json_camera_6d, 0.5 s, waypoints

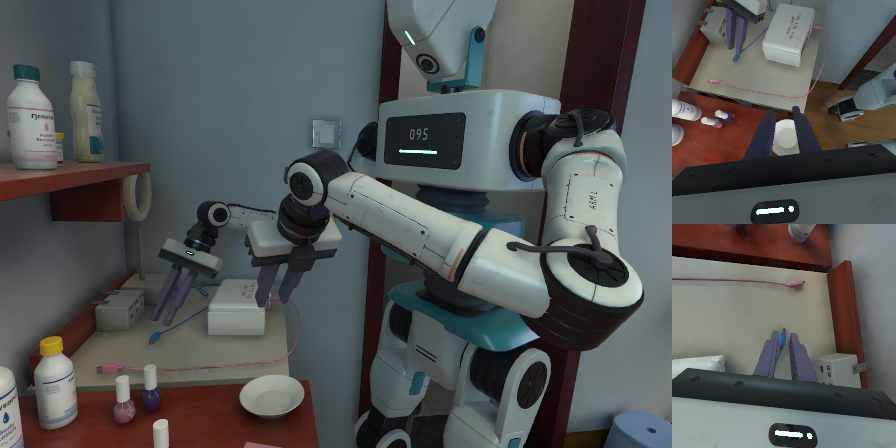R -386 208 837, -36 90 -26, -93 -36 4, 19. L -107 122 638, -33 69 64, 86 -6 51, 30. Base. Camera 436, 5 -98 -19
{"right": {"position": [-0.386, 0.208, 0.837], "rotation": [0.060, -0.251, -0.966, -0.931, -0.364, 0.036], "gripper": 0.019}, "left": {"position": [-0.107, 0.122, 0.638], "rotation": [-0.391, -0.718, 0.577, 0.860, -0.061, 0.506], "gripper": 0.030}, "base": [0.000, 0.000, 0.000]}

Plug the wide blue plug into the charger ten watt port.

{"right": {"position": [-0.388, 0.240, 0.840], "rotation": [0.063, -0.246, -0.967, -0.929, -0.370, 0.033], "gripper": 0.019}, "left": {"position": [-0.107, 0.122, 0.638], "rotation": [-0.391, -0.718, 0.577, 0.860, -0.062, 0.506], "gripper": 0.030}, "base": [0.000, 0.000, 0.000]}
